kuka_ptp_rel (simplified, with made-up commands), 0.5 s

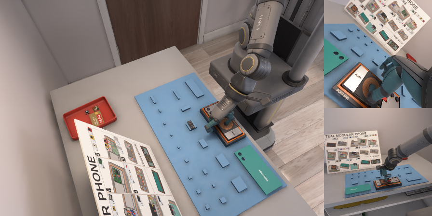R joints -68 -2 -24 128 -47 30 83, 378 242 853, 0 12 -99, 100 0 0, 32, tips 12 9 92, 12 71 92, 5 36 62. Torso joints 411. Base. Camera 684 509 1490, -23 -54 -81, -89 45 -4

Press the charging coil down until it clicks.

PTP_REL {A1 0.13, A2 0.25, A3 0.13, A4 0.14, A5 -0.31, A6 -0.28, A7 0.45}
GRIP(33.1)
SET_thumb({thumb_x -0.8, thumb_y 0.4, thumb_z -1.0})
